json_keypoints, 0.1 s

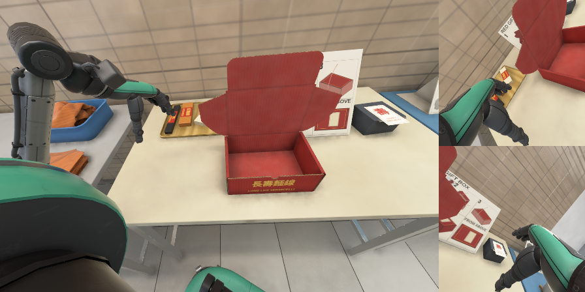R 584 -262 212, 61 18 -78, 75 21 63, 96, tips 15 -12 123, 21 106 124, 4 106 125, -13 107 122, -28 104 102. L 347 356 220, 0 0 -100, -100 0 0, 96, tips 15 12 123, 21 -106 124, 4 -106 125, -13 -107 122, -28 -104 102. Base. Head 28 38. Camera 145 42 462, 59 38 -72, 47 -88 -8
{"right": {"points": [511.0, -282.6, 305.4, 540.3, -273.6, 175.7, 627.0, -249.5, 248.9], "thumb": [15.0, -12.1, 123.0], "index": [21.1, 105.7, 124.2], "middle": [4.0, 106.4, 125.3], "ring": [-12.5, 106.8, 121.6], "little": [-28.1, 104.4, 102.2]}, "left": {"points": [347.2, 355.7, 339.7, 289.2, 355.6, 219.7, 405.2, 355.6, 219.8], "thumb": [15.0, 12.0, 123.1], "index": [21.1, -105.7, 124.2], "middle": [4.0, -106.2, 125.3], "ring": [-12.6, -106.9, 121.5], "little": [-28.1, -104.4, 102.2]}, "base": [0.0, 0.0, 0.000], "head": [0.495, 0.658]}

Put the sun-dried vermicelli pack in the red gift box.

{"right": {"points": [511.7, -283.4, 304.6, 540.9, -274.3, 174.9, 627.7, -250.2, 248.0], "thumb": [14.9, -12.0, 123.1], "index": [21.1, 105.6, 124.3], "middle": [3.9, 106.3, 125.3], "ring": [-12.6, 106.7, 121.6], "little": [-28.2, 104.3, 102.2]}, "left": {"points": [347.6, 355.1, 339.8, 289.5, 355.0, 219.9, 405.5, 355.0, 219.8]}, "base": [-8.6, 25.8, -0.014]}
